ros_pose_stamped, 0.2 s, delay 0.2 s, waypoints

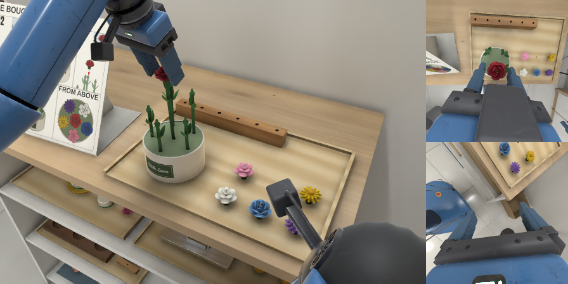R 332 -196 985, 44 19 -88, 84 -42 34, 94. L 542 162 1077, 38 -4 -92, -11 -99 0, 50. Base. Camera 90 -211 1375, 67 40 -62, 51 -86 -1
right_pose: {position: {x: 0.3319, y: -0.1960, z: 0.9845}, orientation: {x: 0.806, y: 0.537, z: 0.245, w: 0.046}}
right_gripper: {position: 0.0940}
left_pose: {position: {x: 0.5416, y: 0.1615, z: 1.0766}, orientation: {x: 0.979, y: -0.057, z: 0.196, w: 0.010}}
left_gripper: {position: 0.0504}
base: {forward: 0.0000, left: 0.0000, turn_left: 0.000}

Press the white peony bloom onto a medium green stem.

right_pose: {position: {x: 0.3315, y: -0.1961, z: 0.9848}, orientation: {x: 0.806, y: 0.537, z: 0.245, w: 0.046}}
left_pose: {position: {x: 0.5037, y: 0.1274, z: 1.0966}, orientation: {x: 0.975, y: -0.101, z: 0.196, w: 0.019}}
left_gripper: {position: 0.0534}
